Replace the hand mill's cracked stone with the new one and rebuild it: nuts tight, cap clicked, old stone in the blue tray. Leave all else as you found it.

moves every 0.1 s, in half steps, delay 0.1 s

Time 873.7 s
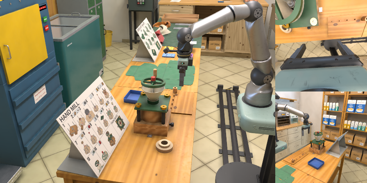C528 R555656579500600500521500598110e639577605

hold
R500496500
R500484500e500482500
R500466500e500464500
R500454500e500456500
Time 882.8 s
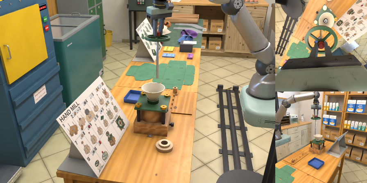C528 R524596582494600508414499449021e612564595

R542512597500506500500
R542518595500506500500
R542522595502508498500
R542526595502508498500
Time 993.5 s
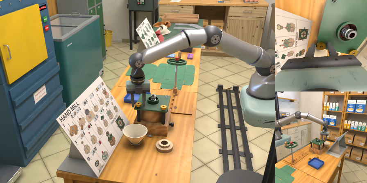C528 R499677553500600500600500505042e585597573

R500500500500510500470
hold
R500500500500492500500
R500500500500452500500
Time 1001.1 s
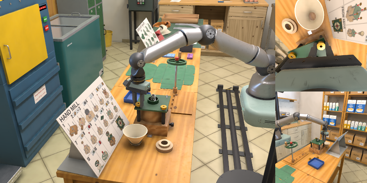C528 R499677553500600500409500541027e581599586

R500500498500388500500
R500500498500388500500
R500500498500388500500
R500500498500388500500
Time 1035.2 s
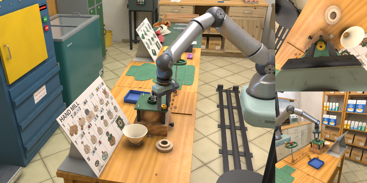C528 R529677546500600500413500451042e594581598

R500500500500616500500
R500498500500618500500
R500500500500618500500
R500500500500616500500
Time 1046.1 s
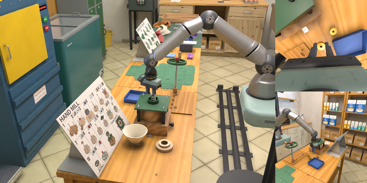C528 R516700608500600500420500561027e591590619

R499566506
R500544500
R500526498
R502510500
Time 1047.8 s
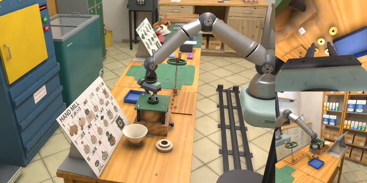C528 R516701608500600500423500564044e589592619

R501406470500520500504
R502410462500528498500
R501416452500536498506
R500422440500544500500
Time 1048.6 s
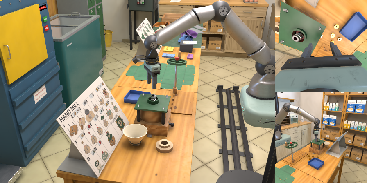C528 R517666585500600500471500596069e600575603

R503468418500560500505
R502480428500554500500
R500496446500540500500
R502510466500524500500
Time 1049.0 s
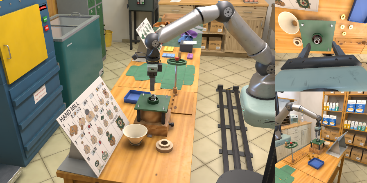C528 R517659568500600500514500599074e601573591

R500514484500512500500
hold
R500502500498500500503
hold
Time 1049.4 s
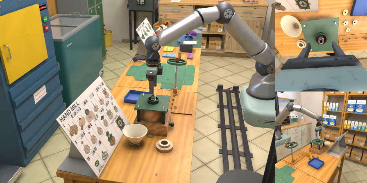C528 R517661565500600500522500598075e600574588

R500500500500500500500
hold
hold
hold
R500516500
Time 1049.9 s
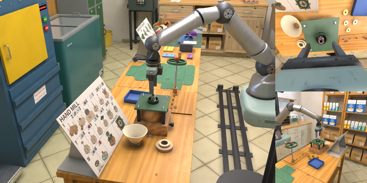C528 R518661565500600500522500598077e600574589

R502532498
R502544498
R502548500500502500500
R500546500e485514506
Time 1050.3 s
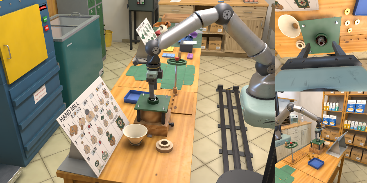C528 R518667564500600500522500598077e598576588

R500542500
R500532500
R498520500
R500510500
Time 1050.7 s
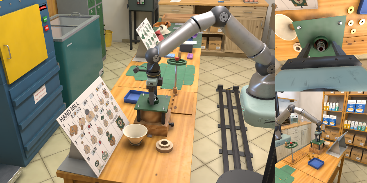C528 R518676565500600500523500597077e596579589

hold
hold
R500500500500500500460
R500500500500500500460
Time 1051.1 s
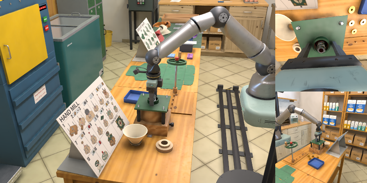C528 R518678565500600500523500597077e595579589

R500500500500500500460
R500500500500500500490
R500500500500500500490
R500500500500500500490
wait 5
R500480500
R500458500
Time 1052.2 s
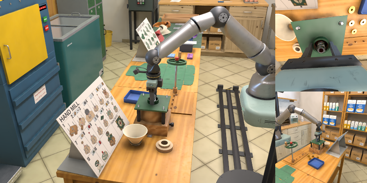C528 R518678565500600500523500597057e595579589

R500438500
R500428498
R501438488
R503454476
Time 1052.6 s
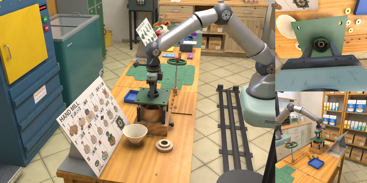C528 R518666564500600500523500597057e599575589

R507474452
R512486429
R516498411
R516508403
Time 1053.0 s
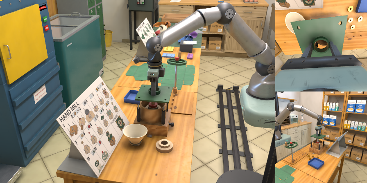C528 R519660554500600500523500597057e600574585

R514516403
R514520403
R516524403
R516528403
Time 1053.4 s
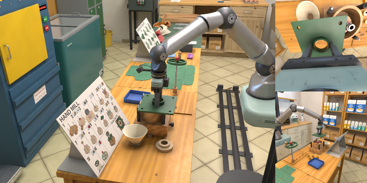C528 R523664533501600500523500597057e598578574

R516532405500498500500
R514534407
R514536409
R516542411
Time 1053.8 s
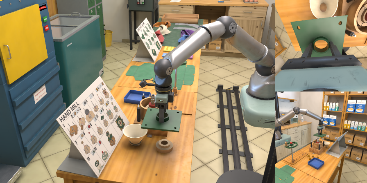C528 R526671512501600500522500598057e596586562

R515548413
R515554417
R512560425
R511568433
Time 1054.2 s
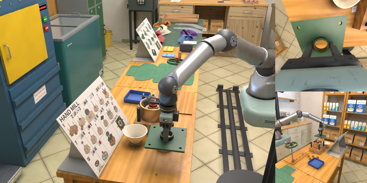C528 R530683492501600500522500598057e594598550

R508574445
R506576458
R504566478
R503548492
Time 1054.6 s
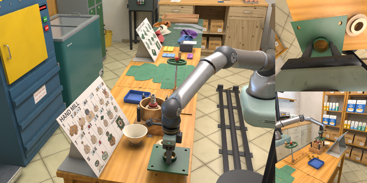C528 R531699480501600500522500598057e593613540

R500524498
hold
hold
hold
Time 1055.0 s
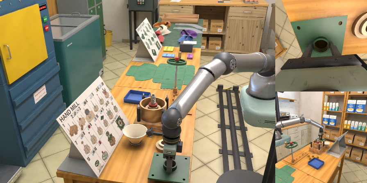C528 R532707478500600500522500598057e592617538

hold
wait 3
R500508500
R500522500
R500524500
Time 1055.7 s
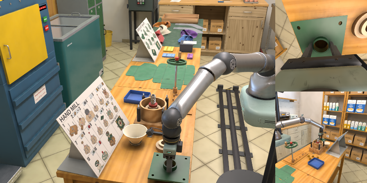C528 R532708479500600500522500598057e592618538

R500514500
R500504500
hold
hold
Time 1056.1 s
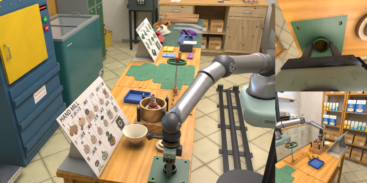C528 R532712478500600500522500598057e592620538

R500500502500500500518
hold
hold
R502502500
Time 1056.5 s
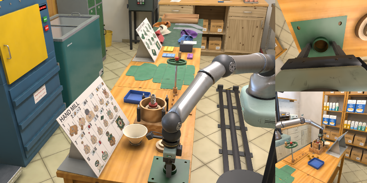C528 R532712479500600500522500598075e592620538

R502492500
R500474500
R500450504
R499430508
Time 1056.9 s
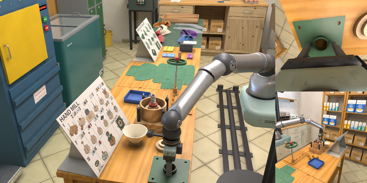C528 R532708479500600500522500598075e592618538

R496418520e503448526
R494416538
R492422555500500500497
R491428567
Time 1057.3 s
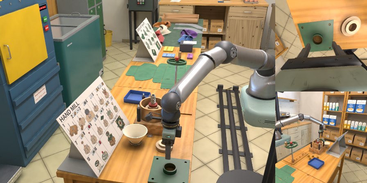C528 R531690485500600500522500598075e593607544

R488436575
R485444581
R487452585
R487456587
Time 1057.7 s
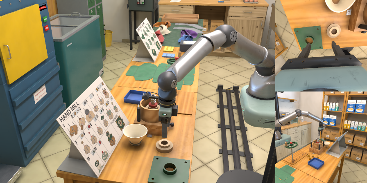C528 R528677502500600499522501598072e595592555

R486460589502500498496
R484464591
R484468593
R486470595500500500500
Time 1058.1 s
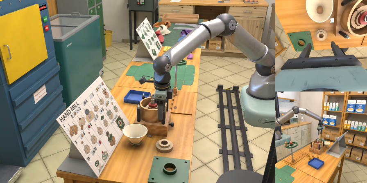C528 R525668522500600500522500598068e597583567

R486474595500500500497
R484478595
R484482595
R484486597
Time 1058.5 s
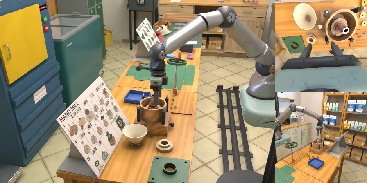C528 R521663543500600500522500598065e599577578

R484494591500500500497
R488506577
R492518555
R494524534
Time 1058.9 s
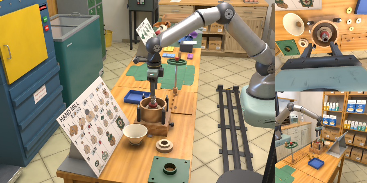C528 R518662562500600500522500598062e600575587

R496522516
R499512506
hold
hold
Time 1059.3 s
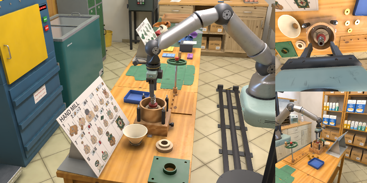C528 R518666565500600500522500598062e599575589

hold
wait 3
R500516500e493506505
R500534500e489510507
R500546500
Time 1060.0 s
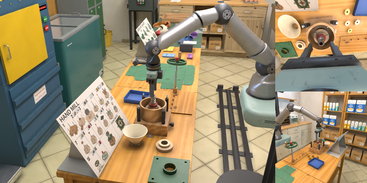C528 R518667565500600500522500598062e598576589

R502550498
R502550498
R500546500
R500536500
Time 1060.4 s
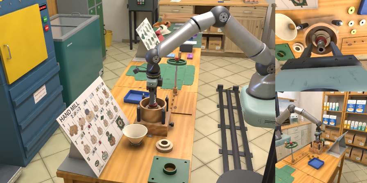C528 R518678565500600500522500598062e595579589

R500522500
R500510500
hold
hold
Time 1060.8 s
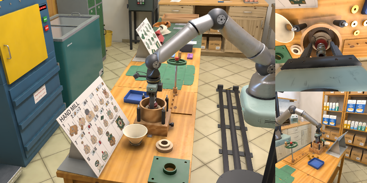C528 R518683565500600500522500598062e593581589

R500500500500500500460
R500500500500500500460
R500500500500500500460
R500500500500500500490
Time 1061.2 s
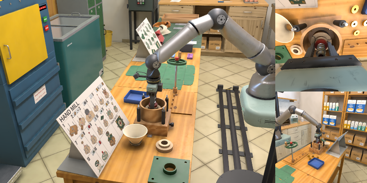C528 R518683565500600500522500598043e593581589

R500500500500500500490
R500500500500500500490
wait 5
R500480500
R500458498
R501448494
R504452482
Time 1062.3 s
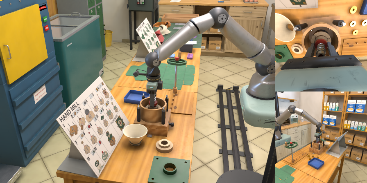C528 R518679565500600500522500598043e595580589

R511460457500496500500
R517470431500494500500
R522484412500492500500
R523496402500490500500
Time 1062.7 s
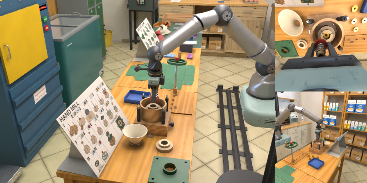C528 R520670556500600500520500598043e598576585

R523510398500490500500
R525524400500492500500
R522540410500492500500
R519558422500492500500
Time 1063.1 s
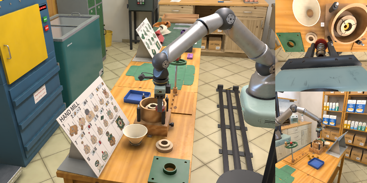C528 R525673534500600500513500599043e598579575

R515578439500494500500
R511588457498496500500
R507586477
R503578490
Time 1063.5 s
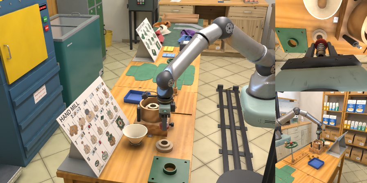C528 R529689520501600500508500600043e593587566

R500556496
R500534498
R500514500
hold
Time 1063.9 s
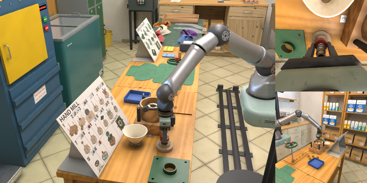C528 R529702518501600500508500600043e590594563

hold
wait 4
R502504500
R502510500e494506503
R500512500e494508503
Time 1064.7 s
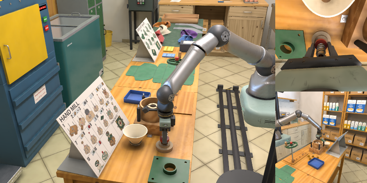C528 R529703518501600499508500600043e590594563

R500512502e496508500
R500512500e496508498
R500512500e496508498
R500508500e498504500
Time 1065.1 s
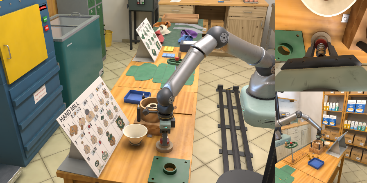C528 R529706518501600500508500600043e588596563

hold
hold
R502504500500500500519
hold
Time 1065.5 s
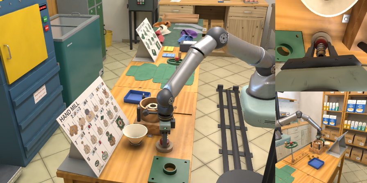C528 R529706518500600500508500600043e588596563

hold
hold
R500488500
R500468500
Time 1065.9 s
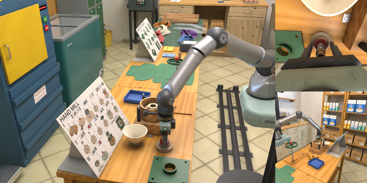C528 R529707518500600500508500600062e588597563

R500448500
R500434500
R498428504
R497424506
